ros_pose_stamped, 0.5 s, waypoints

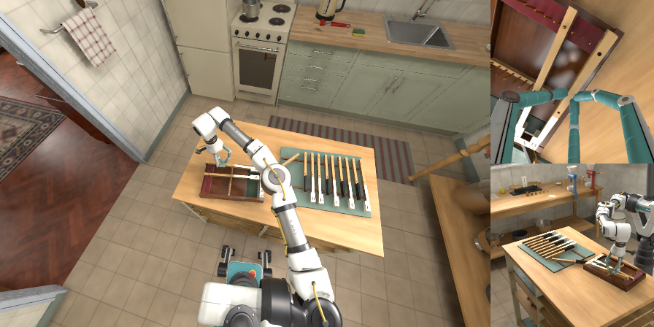R 621 167 77, -4 -19 -98, 100 0 -4, 6, tips 0 -14 198, 4 6 197, -4 6 197. Base. Camera 187 5 908, 47 5 -88, 10 -99 0
pose: {position: {x: 0.6208, y: 0.1671, z: 0.0771}, orientation: {x: 0.701, y: 0.706, z: -0.081, w: 0.052}}
gripper: {position: 0.0057}
thumb: {thumb_x: 0.0000, thumb_y: -0.0137, thumb_z: 0.1983}
index: {index_x: 0.0041, index_y: 0.0059, index_z: 0.1967}
middle: {middle_x: -0.0035, middle_y: 0.0059, middle_z: 0.1971}
base: {forward: 0.0000, left: 0.0000, turn_left: 0.000}

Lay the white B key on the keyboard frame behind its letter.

pose: {position: {x: 0.6211, y: 0.1687, z: 0.0659}, orientation: {x: 0.698, y: 0.701, z: -0.114, w: 0.089}}
gripper: {position: 0.0119}
thumb: {thumb_x: 0.0000, thumb_y: 0.0062, thumb_z: 0.1907}
index: {index_x: -0.0131, index_y: -0.0072, index_z: 0.1877}
middle: {middle_x: 0.0142, middle_y: -0.0082, middle_z: 0.1878}
base: {forward: 0.0000, left: 0.0001, turn_left: 0.000}
